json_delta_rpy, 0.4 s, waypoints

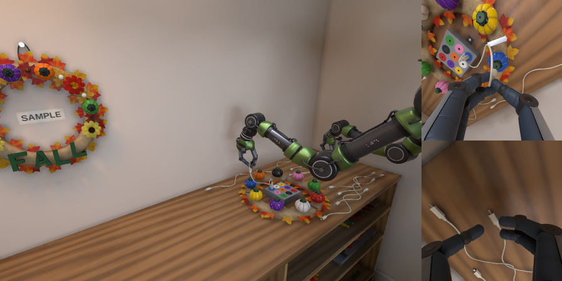R 683 -331 42, 3 -1 -100, -93 36 -4, 22, tips 0 -20 130, 12 19 131, -12 19 131. L 675 373 161, -10 -22 -97, 78 59 -21, 0, tips 0 6 144, 12 -8 147, -12 2 143. Base. Camera -94 1071 630, 81 -49 -31, -53 -85 -3

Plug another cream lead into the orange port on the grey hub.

{"right": {"position": {"x": -1.5, "y": 0.1, "z": -14.4}, "rotation": {"roll": -0.1, "pitch": 0.1, "yaw": -0.7}, "grip": 0.22, "thumb": {"thumb_x": 0.0, "thumb_y": -3.0, "thumb_z": 0.0}, "index": {"index_x": 0.0, "index_y": 3.0, "index_z": 0.0}, "middle": {"middle_x": 0.0, "middle_y": 3.0, "middle_z": 0.0}}, "left": {"position": {"x": -1.3, "y": -0.7, "z": -9.0}, "rotation": {"roll": -1.0, "pitch": -1.8, "yaw": 0.0}, "thumb": {"thumb_x": 0.0, "thumb_y": -23.0, "thumb_z": -14.0}, "index": {"index_x": 0.0, "index_y": 23.0, "index_z": -12.0}, "middle": {"middle_x": 0.0, "middle_y": 11.2, "middle_z": -6.8}}, "base": {"forward": 0.1, "left": -0.1, "turn_left": 0.0}}
